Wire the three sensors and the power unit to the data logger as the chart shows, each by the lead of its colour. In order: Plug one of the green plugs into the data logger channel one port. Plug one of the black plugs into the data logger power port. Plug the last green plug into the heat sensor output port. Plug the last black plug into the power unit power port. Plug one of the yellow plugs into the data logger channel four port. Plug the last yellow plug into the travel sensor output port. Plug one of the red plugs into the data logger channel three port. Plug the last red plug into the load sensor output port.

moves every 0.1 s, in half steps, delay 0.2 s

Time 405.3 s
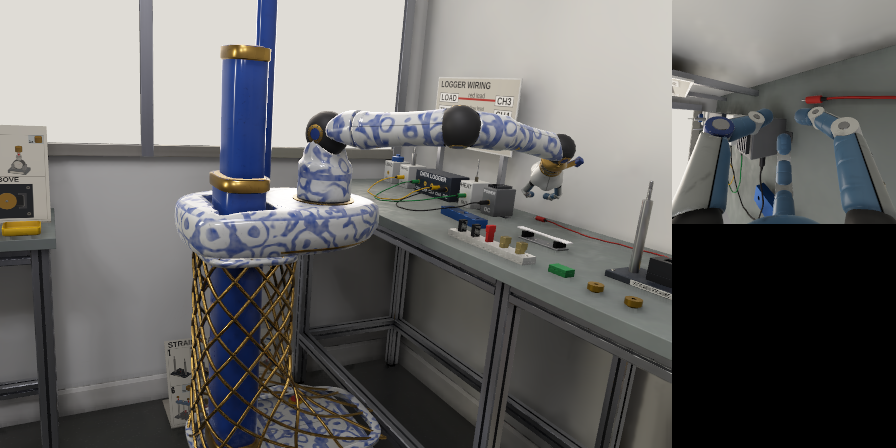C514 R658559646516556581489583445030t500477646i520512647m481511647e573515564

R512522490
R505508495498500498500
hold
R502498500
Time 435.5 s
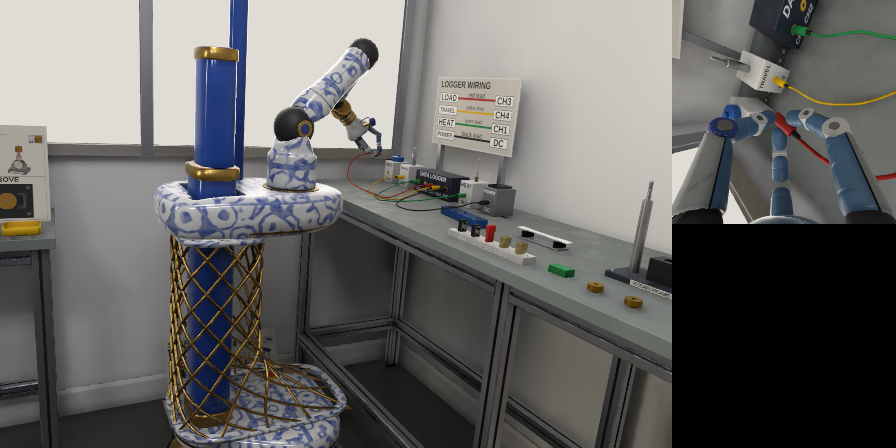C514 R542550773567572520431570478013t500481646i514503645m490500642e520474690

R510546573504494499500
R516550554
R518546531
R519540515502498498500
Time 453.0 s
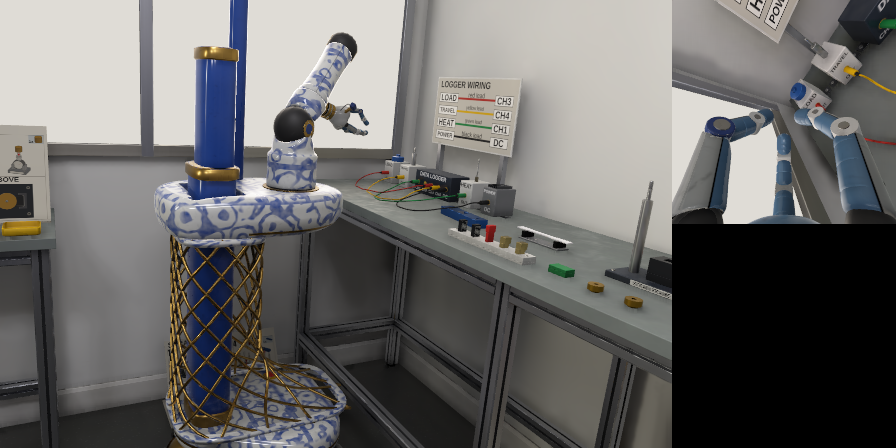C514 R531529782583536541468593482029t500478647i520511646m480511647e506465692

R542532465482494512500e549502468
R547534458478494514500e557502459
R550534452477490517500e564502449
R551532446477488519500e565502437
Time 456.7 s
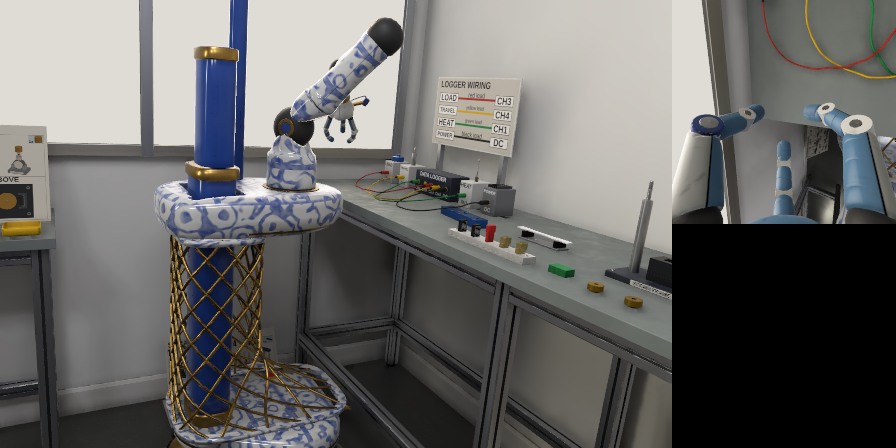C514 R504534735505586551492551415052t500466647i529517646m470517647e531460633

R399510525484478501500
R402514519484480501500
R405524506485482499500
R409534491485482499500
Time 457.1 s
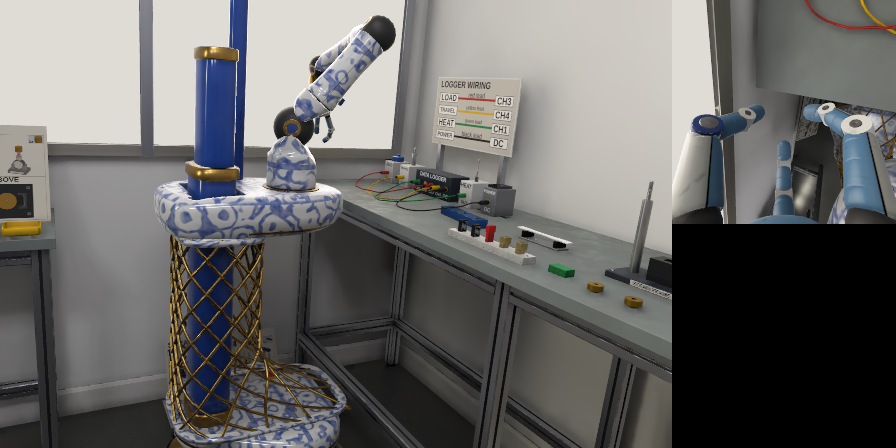C514 R483536741498592540506540409052t500466647i529517646m470517647e526457652

R412542478485484499500
R417548471485486499500e470506565
R416552467485486497500
R416554465483486497500
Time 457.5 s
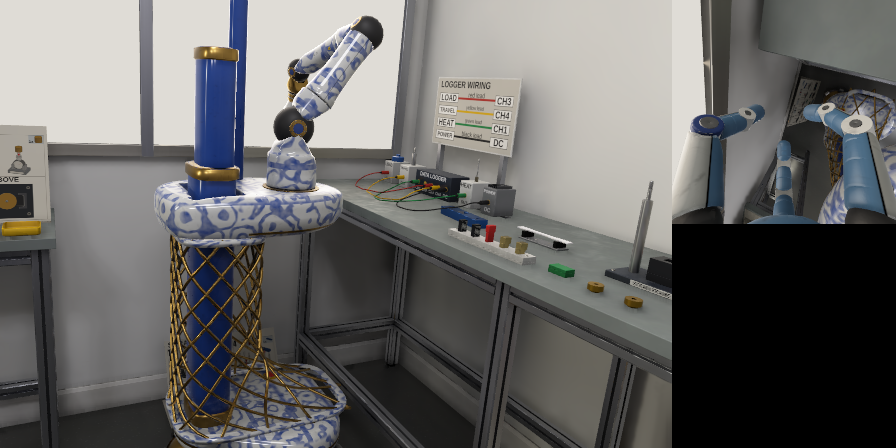C514 R463544739495595529518530406052t500466647i529517646m470517647e518456667

R416554465483486497500
R416554467485486497500
R414552467485486497500
R414552465485486497500
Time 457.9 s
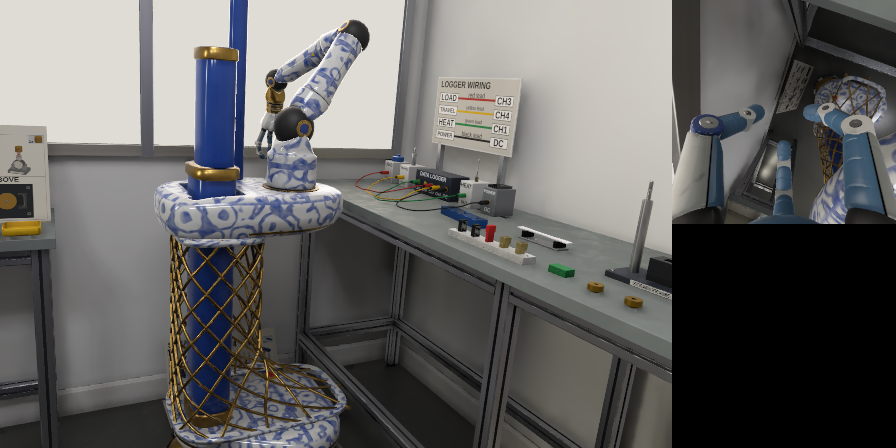C514 R445556732495598517528518406052t500466647i529517646m470517647e508459683

R414552465485486497500
R418554467487486494500
R427560471489488496500e435552565
R441570479491490498500
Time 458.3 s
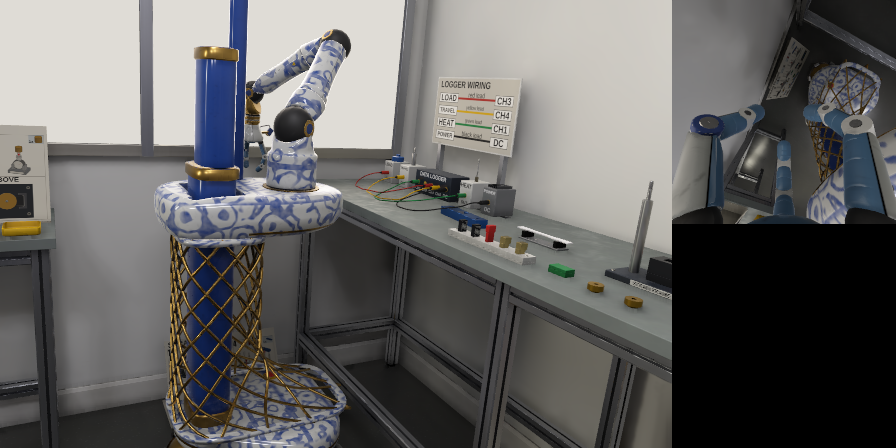C514 R427568724498600506538507408052t500466647i529517646m470517647e493467698

R462582491494494499500
R478592500498496498500
R491600504500498500500
R495602507
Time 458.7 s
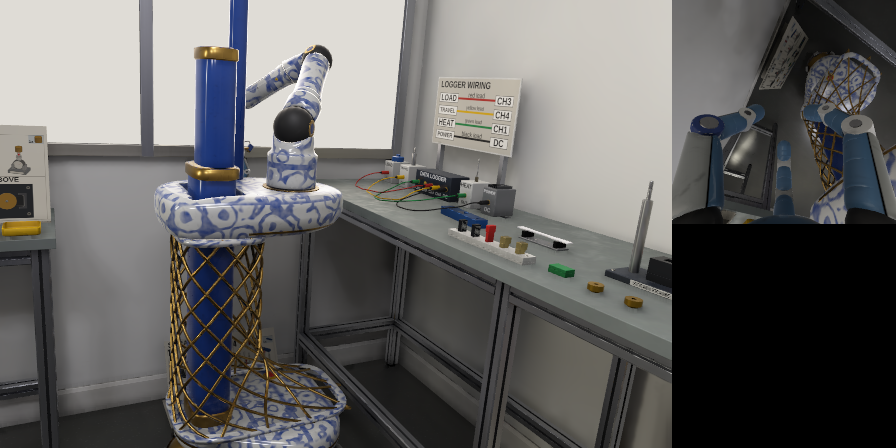C514 R416584721500600500543499410052t500466647i529517646m470517647e482479710

R498604509
R498604509
R498604509e475574527
R496602511
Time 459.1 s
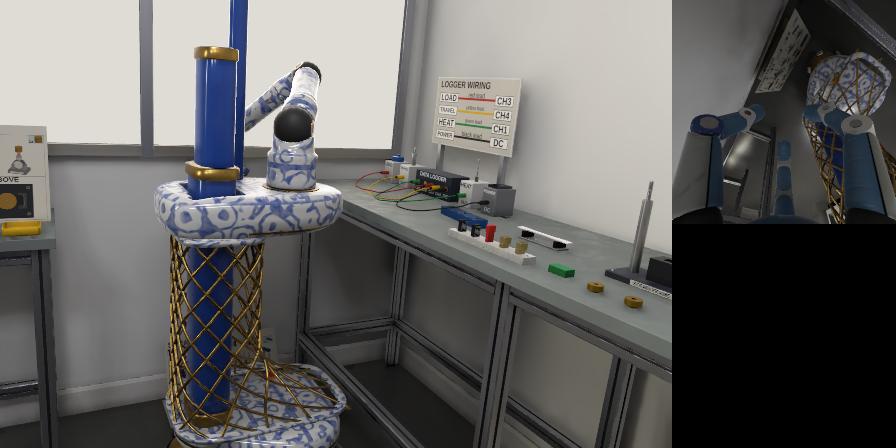C514 R415606723501600499544499410052t500466647i529517646m470517647e475493717

R494604513
R492602520
R489600527
R486596531
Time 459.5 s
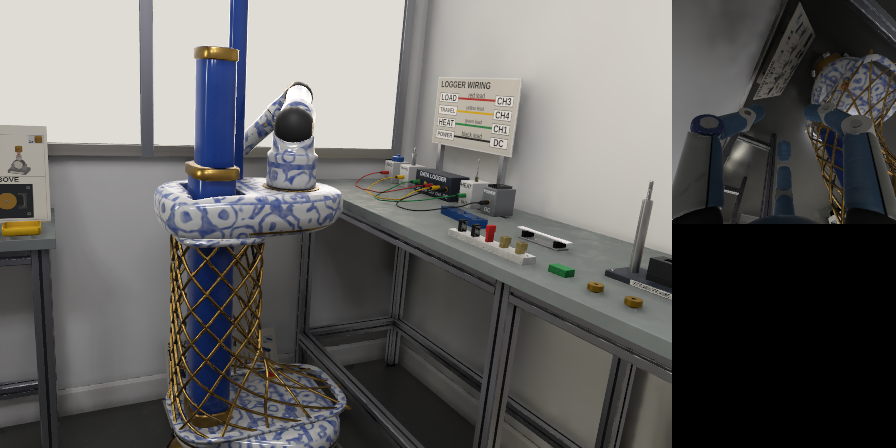C514 R413628725501600499544499410052t500466647i529517646m470517647e469510721

R484596536
R484594536
R486584533
R489568529
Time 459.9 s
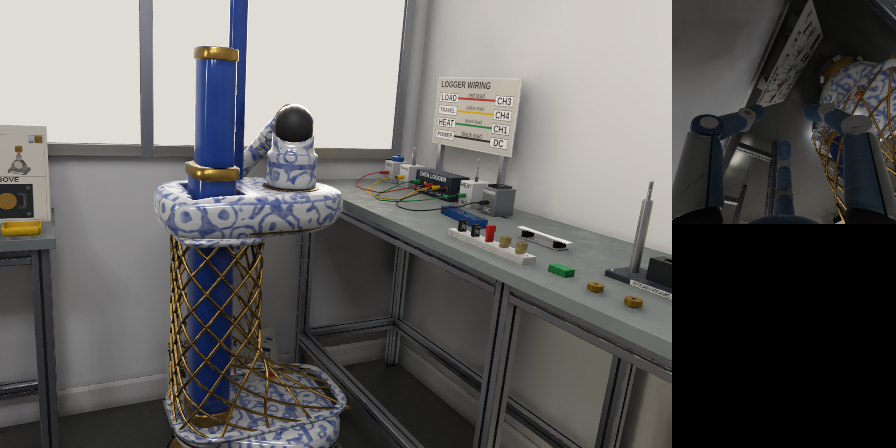C514 R410650731501600499544499410052t500466647i529517646m470517647e463529721

R493540518
hold
hold
hold
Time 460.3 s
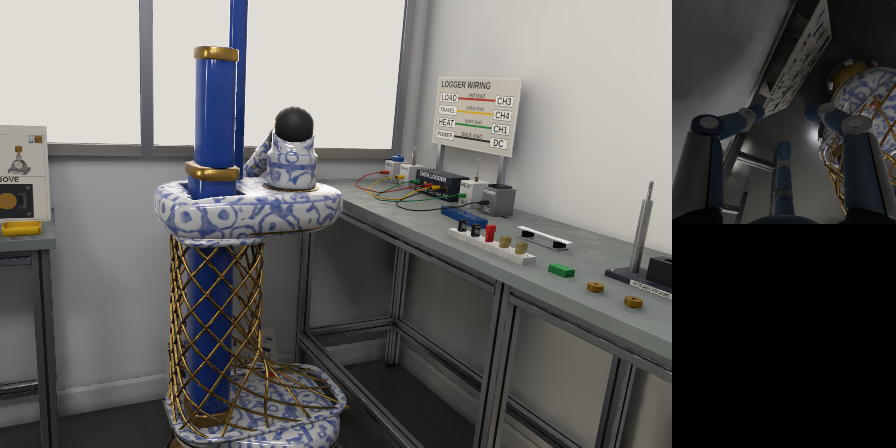C514 R408662735500600499544499410052t500466647i529517646m470517647e460539719

hold
hold
hold
R498498502
hold
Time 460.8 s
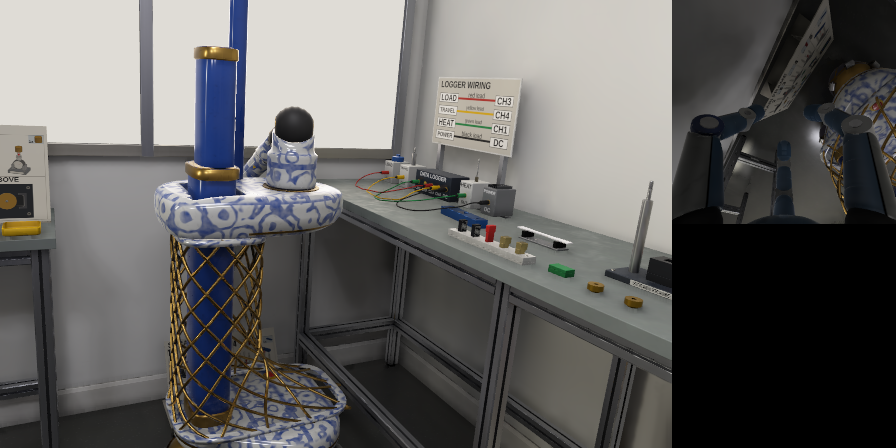C514 R408661736500600500544500410052t500466647i529517646m470517647e460538720

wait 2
R500502500
R500510500e502512500
R500520500e502522502
R500532500e502532502
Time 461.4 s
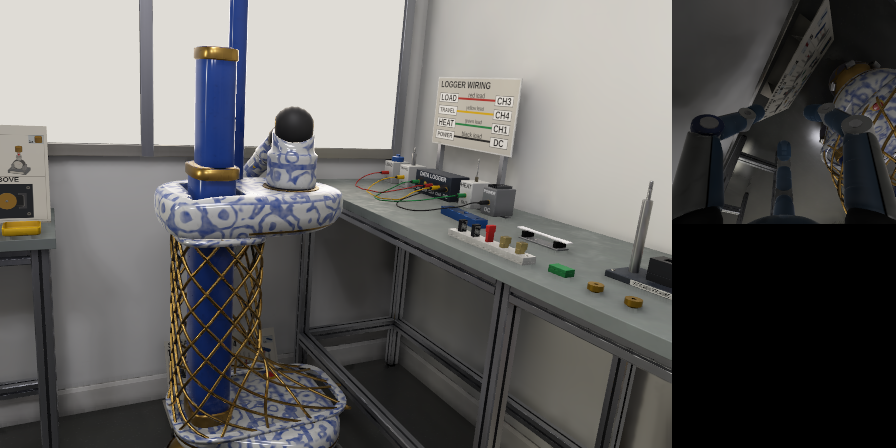C514 R408662736500600500544500410052t500466647i529517646m470517647e460539719

R500540500e500542500
R500548500e500548498
R502554500e497552496
R502548500e498546498
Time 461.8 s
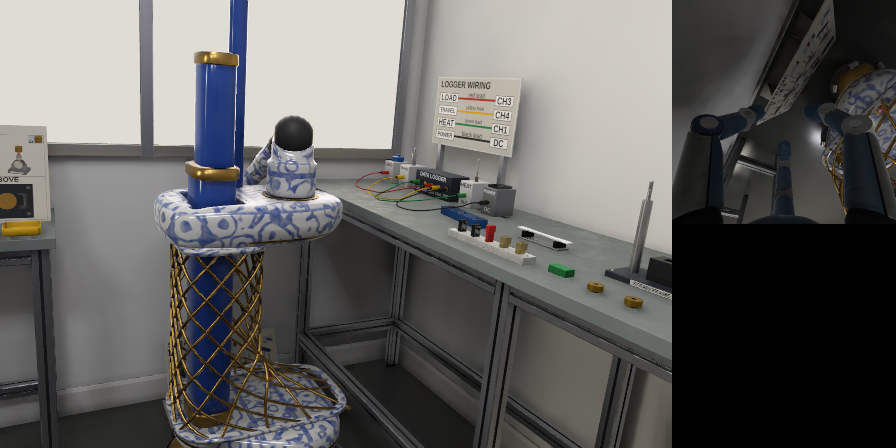C514 R408669736500600500544500410052t500466647i529517646m470517647e460548719

R500540500e500540500
R498538500e500540500
R500538500e500538500
R500538500e500538500
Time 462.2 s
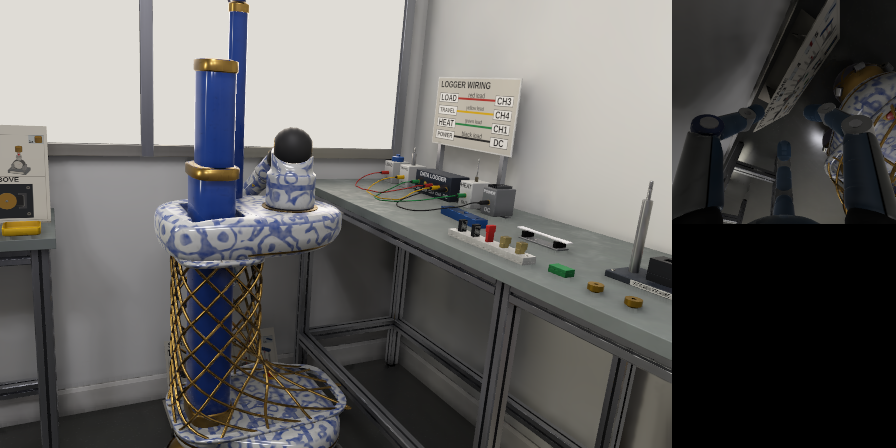C514 R408679736500600500544500410052t500466647i529517646m470517647e460558719

R500536500e500538502
R500538500e500540502
R500546500e500546500
R500546500e500546500
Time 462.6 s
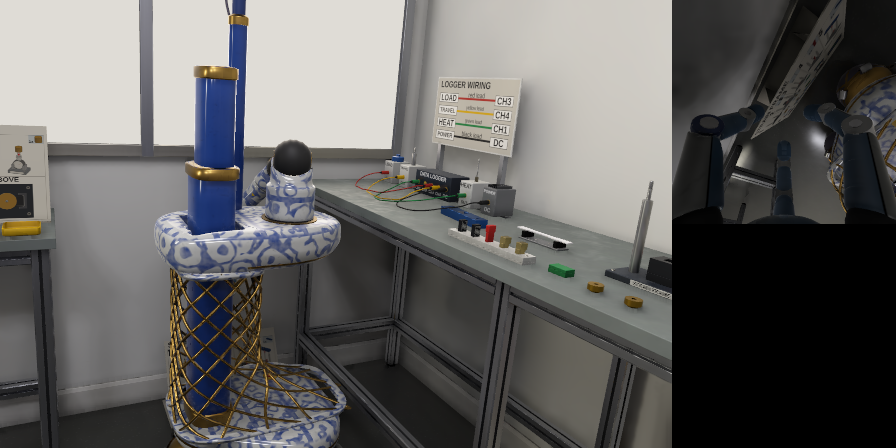C514 R408688736500600500544500410052t500466647i529517646m470517647e460566719

R500546500e500546500
R500544500e500546500
R500544500e500546500
R500544500e500544500
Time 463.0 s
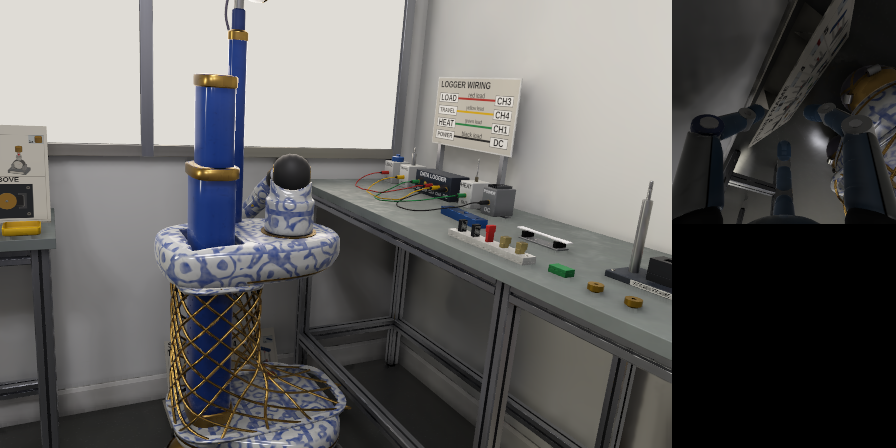C514 R408698736500600500544500410052t500466647i529517646m470517647e460576719

R500544500e500544500
R500540500e500542500
R500534500e502534502
R502526500e503526504
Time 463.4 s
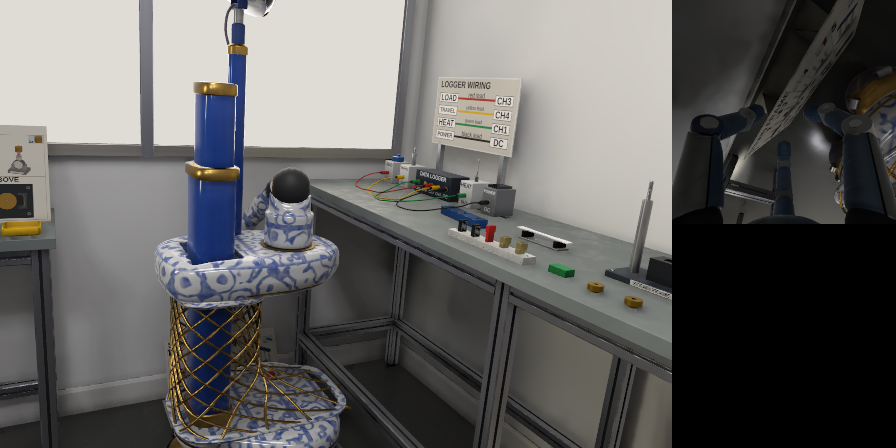C514 R408707736500600500544500410052t500466647i529517646m470517647e460585719

R502514500e500512502
R500504500e502506500
hold
hold
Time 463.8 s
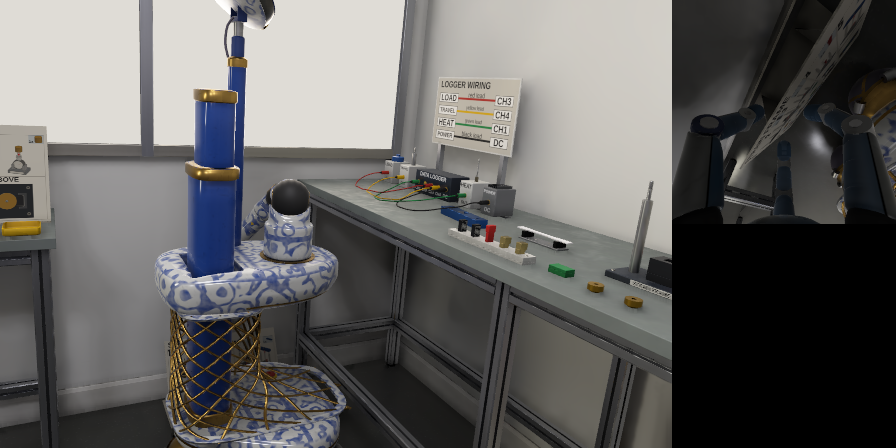C514 R408711736500600500544500410052t500466647i529517646m470517647e460589720

hold
hold
R498518502
R497536505
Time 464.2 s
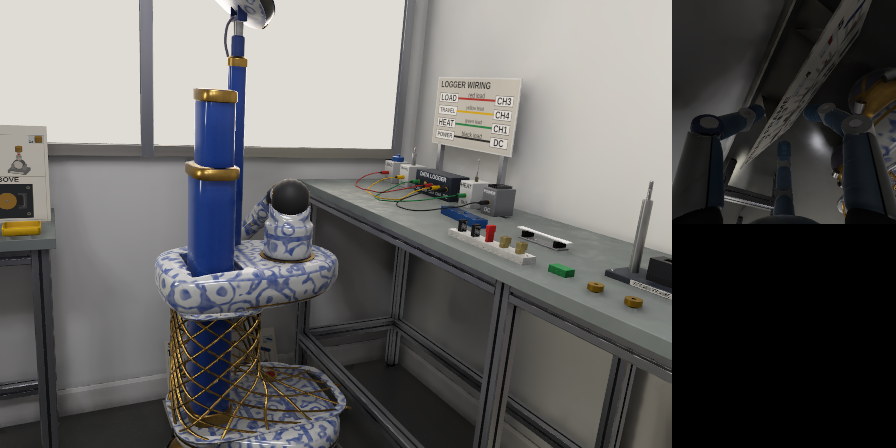C514 R408711736500600500544500410052t500466647i529517646m470517647e461589720

R497552505
R497558505
R500556498502502500500
R502548491
